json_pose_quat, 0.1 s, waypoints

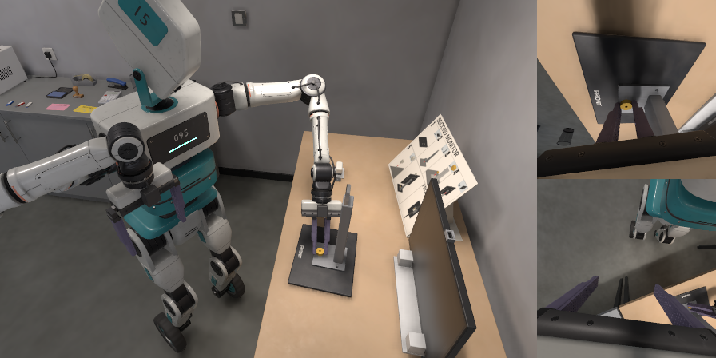R 330 -220 341, 0 0 -100, 0 100 0, 128. L 525 202 39, 35 -42 -84, 76 65 0, 25. Base. Camera 911 -429 965, -53 55 -65, 73 68 -2
{"right": {"position": [0.330, -0.220, 0.341], "rotation": [0.001, 0.000, -1.000, 0.000], "gripper": 0.128}, "left": {"position": [0.525, 0.202, 0.039], "rotation": [0.258, 0.403, 0.870, -0.121], "gripper": 0.025}, "base": [0.000, 0.000, 0.000]}

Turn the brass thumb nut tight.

{"right": {"position": [0.330, -0.219, 0.341]}, "left": {"position": [0.525, 0.203, 0.039], "rotation": [0.246, 0.474, 0.834, -0.138], "gripper": 0.000}, "base": [0.000, 0.000, 0.001]}
